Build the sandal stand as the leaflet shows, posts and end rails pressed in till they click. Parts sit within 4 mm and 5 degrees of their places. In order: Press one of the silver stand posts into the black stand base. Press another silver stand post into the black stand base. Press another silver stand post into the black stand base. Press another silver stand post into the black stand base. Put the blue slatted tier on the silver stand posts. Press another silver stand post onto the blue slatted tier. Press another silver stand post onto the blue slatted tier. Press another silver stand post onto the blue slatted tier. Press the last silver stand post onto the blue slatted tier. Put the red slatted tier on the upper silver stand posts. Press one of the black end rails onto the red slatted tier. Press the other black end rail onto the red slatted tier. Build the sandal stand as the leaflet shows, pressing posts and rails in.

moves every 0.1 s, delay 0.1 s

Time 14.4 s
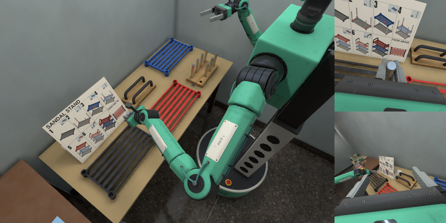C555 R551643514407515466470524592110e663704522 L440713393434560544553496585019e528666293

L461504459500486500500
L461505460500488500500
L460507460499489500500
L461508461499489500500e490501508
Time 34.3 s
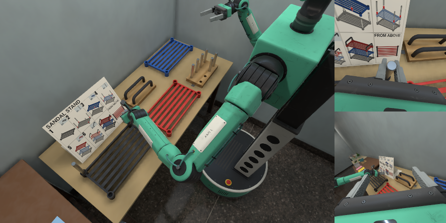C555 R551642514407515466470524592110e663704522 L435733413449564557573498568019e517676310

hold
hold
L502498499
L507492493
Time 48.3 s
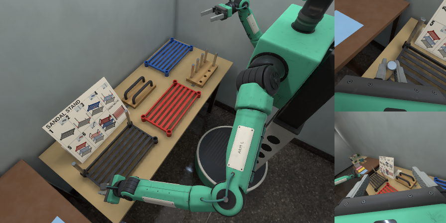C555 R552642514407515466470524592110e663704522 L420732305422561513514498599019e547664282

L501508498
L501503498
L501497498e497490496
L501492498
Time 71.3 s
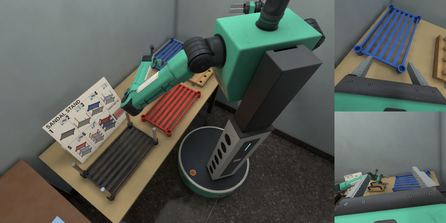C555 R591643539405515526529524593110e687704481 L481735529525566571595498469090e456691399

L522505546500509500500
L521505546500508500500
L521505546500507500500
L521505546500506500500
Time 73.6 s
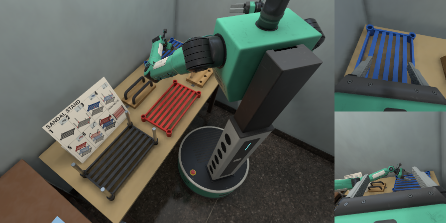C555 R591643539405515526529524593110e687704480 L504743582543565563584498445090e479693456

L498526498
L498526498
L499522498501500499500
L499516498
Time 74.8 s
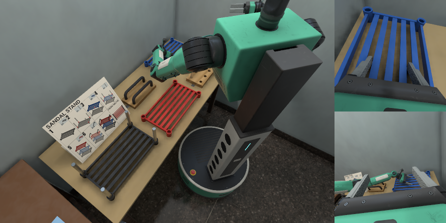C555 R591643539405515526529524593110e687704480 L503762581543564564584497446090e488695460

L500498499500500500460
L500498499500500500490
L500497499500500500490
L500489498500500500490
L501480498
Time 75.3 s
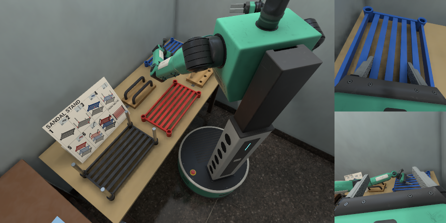C555 R591643539405515526529524593110e687704480 L503762581543564564584498446084e488695460

L503473496
L507470493e488501490
L516465487500501499500e487503485
L525462481500502499500
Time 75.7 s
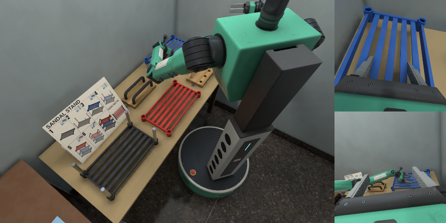C555 R591643539405515526529524593110e687704480 L504752580543565563584498446084e482695455

L528460477501503500500
L529461476501504500500
L530461477500504499500
L531461477500504499500
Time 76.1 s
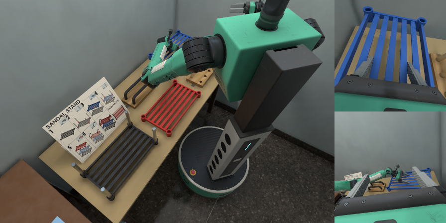C555 R591643539405515526529524593110e687704481 L516736571545565562582498443084e475696447

L531464475501505499500
L532467472501506499500
L534471468500508500500
L535475466500511500500
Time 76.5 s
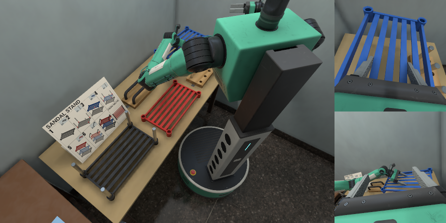C555 R591643539405515526529524593110e687704481 L529720561549564559578498437084e472695443

L537481463500513499500
L537486461500515499500
L536492459500516500500e501503495
L533495461500516500500
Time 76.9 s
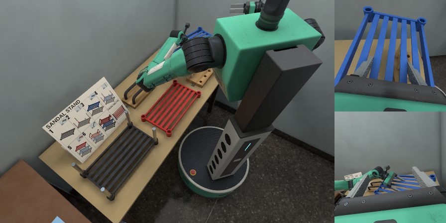C555 R591643539405515526529524593110e687704481 L545712545559564548565498424084e469695440

L527498468500513500500
L518499478500509500500
L509499489500505499500
L503498496
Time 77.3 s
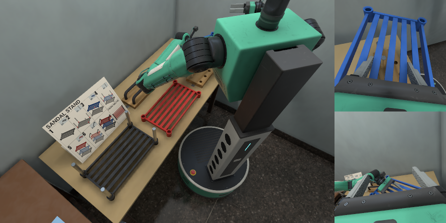C555 R591643539405515526529524593110e687704481 L557711532567565536549498413084e470696438

hold
hold
hold
B497504504
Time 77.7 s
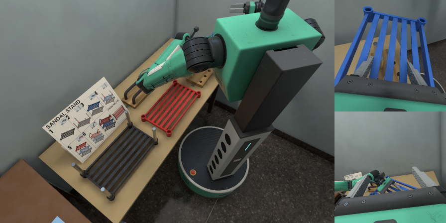C555 R591643539405515526529524593110e687704481 L558711531568564535548497412084e470696438

B492510511
B487517519
B482524527
B476531534
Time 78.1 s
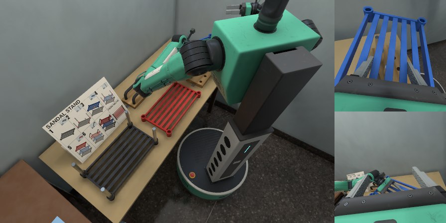C555 R582643534404515522525524594110e681704480 L549711525567564538551497414084e466696430

B471537541
B468541547
B465545551
B461548555
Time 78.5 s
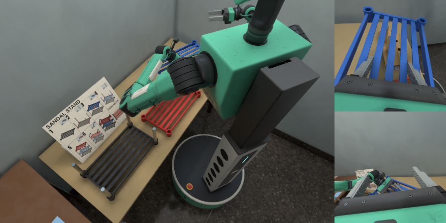C555 R552643514402515509513524596110e660704474 L520711500561564546562497422084e452696398

B458551558
B456553561
L500498497 B456554562
B457554562
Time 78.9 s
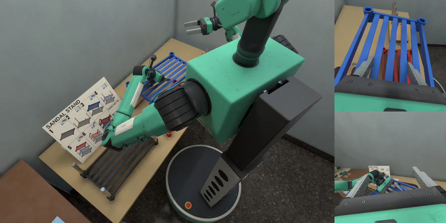C555 R517643481402515492495524597110e631704461 L488711462552564556575497434084e439696351

B458553560
B459550558
B461547554
B464544551
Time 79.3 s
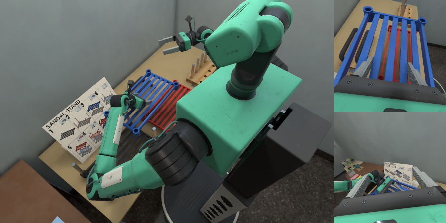C555 R488643441405515474478524594110e603704442 L463711417541564565586497449084e435696299

B469539545
B473535539
B478529532
B484522525
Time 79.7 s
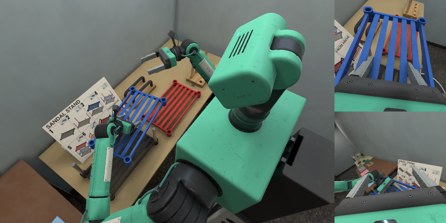C555 R472643410409515462466524591110e585704425 L450711383532564570592497460084e438696259

B489515518
B494508509
hold
hold
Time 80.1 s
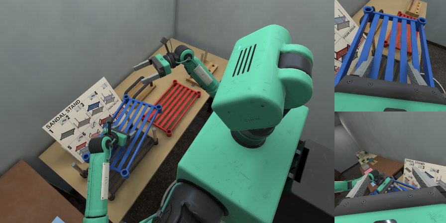C555 R467642399411515458462524589110e578704417 L447711371529564571593497465084e441696244

hold
hold
hold
hold
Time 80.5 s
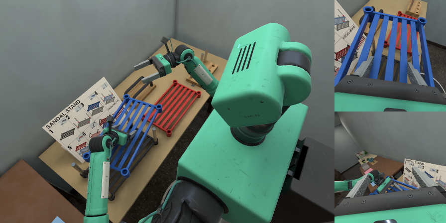C555 R467643399411515458462524589110e578704417 L447711371529564571593497464084e441696244

hold
hold
L491498491500503500500
L481497482500507500500
L470498474500511500500
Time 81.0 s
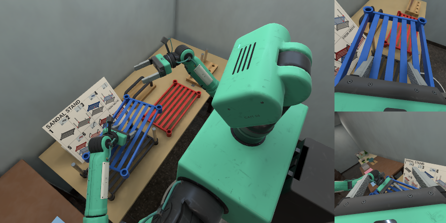C555 R468643400411515458462524589110e578704417 L446711370530564570593497463084e440695242

L464499469499513500500
L469499473499511500500
L479499481500507501500
L490498491500503501500
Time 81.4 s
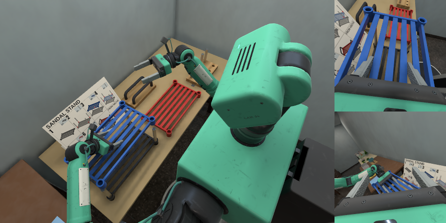C555 R467643399411515458462524589110e578704417 L432711359543564564584497446084e435688237

L497498497
hold
hold
hold
hold
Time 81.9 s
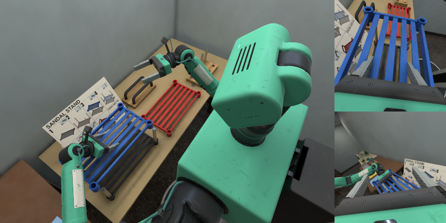C555 R467643399411515458462524589110e578704417 L429711356544564563583498444084e434687236

L502499499
hold
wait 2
L507504501
L512510502501500500500
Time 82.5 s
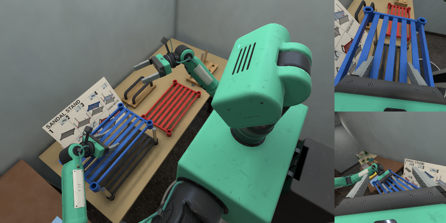C555 R467643399411515458462524589110e578704417 L429711356544564563583498444084e434687235

L513512502502500500500
L509510501
L505508500
L502507500
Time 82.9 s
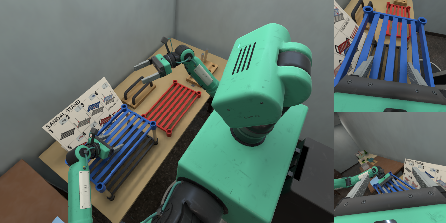C555 R468643399411515458462524589110e578704417 L434716357544563564583498444084e437690235

L501508499
L501509499
L501509499
L502511500
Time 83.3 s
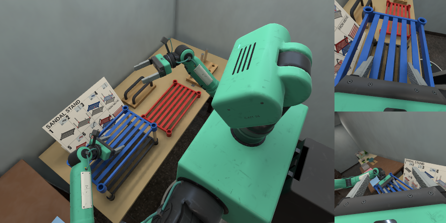C555 R468642399411515458462524589110e578704417 L434720357544564563583498444084e437690235

L501505500
hold
hold
hold
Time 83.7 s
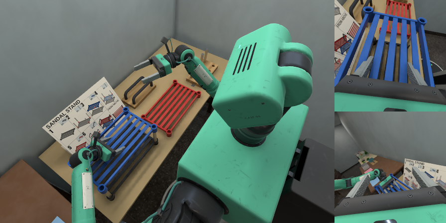C555 R468643399411515458462524589110e578704417 L434722357544563564583498444084e438691235

R507506507500502499460 L502502500500500500510
R514513517501504498460 L501500500500500500506
R522521526501506497460 L501490499e500501501
R527526533501508497472 L499480497
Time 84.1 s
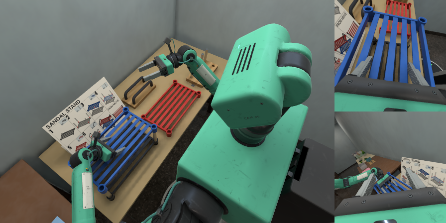C555 R471647404409517461466524591070e583704416 L434722357544564563583498444090e438691235

R529529536501509496500 L496472493500499500500
R528529536501509495500e538500485 L492466489500498500500
R528530537502510495500 L485465482500495500500
R528530537502511495500 L478466476500492500500
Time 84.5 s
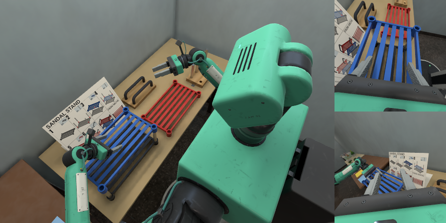C555 R484660420406523474480525595050e602705411 L432710354543564564584498446090e436688233

R528530537502512494500 L473473469500490500500
R528530537502512494500 L470483465500489500500
R529530537502513493500 L467492462500487499500
R529531537501514493500e518500482 L466497462500487499500
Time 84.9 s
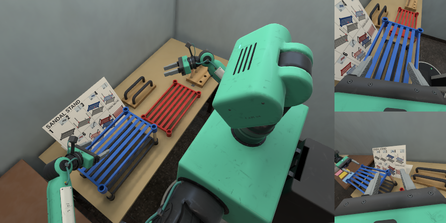C555 R496673437406532492499523597050e616704403 L419700340532564570592498460090e435680219

R529530538502515493500 L466500461500487500500
R530530539502515493500 L466501461500486500500
R530530538502514493500 L466500461500486500500
R530531538502514493500 L466501461500487500500
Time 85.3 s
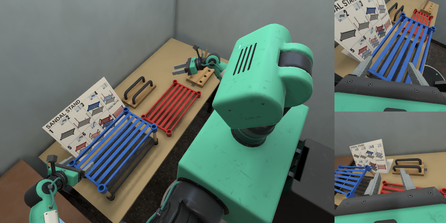C555 R509687454410542512522519596050e624703396 L404700323517564575598498480090e439672203

R530530538502515493500 L467504461499488500500
R531530538502515493500 L468509461499488500500
R531530538502514493500 L470515464500488500500e511493484
R531529538502513493500 L473520468500490500500
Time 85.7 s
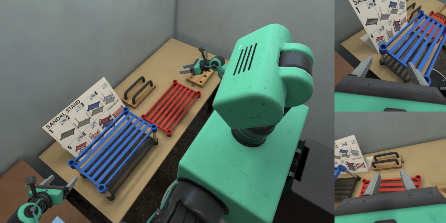C555 R522700471420550532544513589050e628703391 L389702306503565576600498498090e443664192

R531529537501512494500 L480518477500493500500
R531530537501511495500 L488514485499496500500
R531530537502510495500 L495508492499498500500
R531529537502510495500
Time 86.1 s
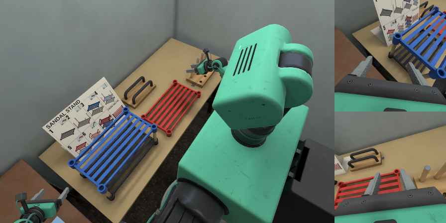C555 R535714488431556546559507580050e628704390 L382710297496565576600497508090e447664189

R531528536501509496500
R529526533501508496500
R524521526501507497500
R516514518501505498500e493502503
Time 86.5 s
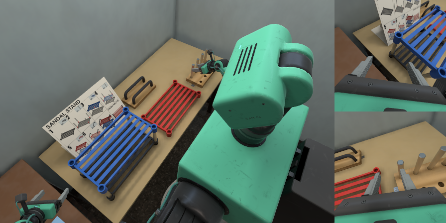C555 R548726503441559555569502572050e627703392 L381710297496565576600497508090e447664189

R508506509e494502502
R503501502
hold
hold
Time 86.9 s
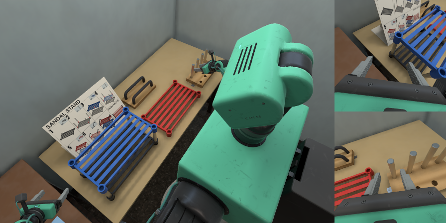C555 R551729506443559557571500570050e625704393 L381710297496565576600497508090e447664189

hold
hold
hold
R501498500
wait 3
R496504505
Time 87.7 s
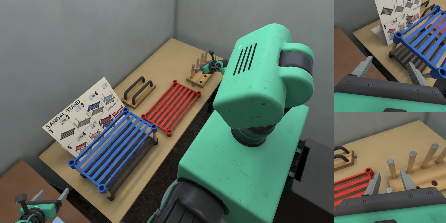C555 R551728506443559557571500570050e625704393 L381710297496565576600497508090e447664189

R491509512
R488512517500500499500
R487513517
R488512515
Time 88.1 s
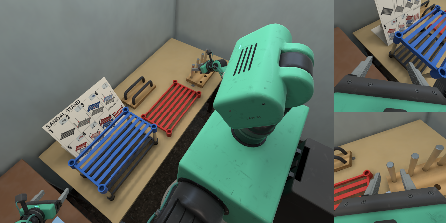C555 R547732511444559557571500570050e621704397 L381710297496565576600497508090e447664189

R490511512
R491510509
R493508508
R496504505
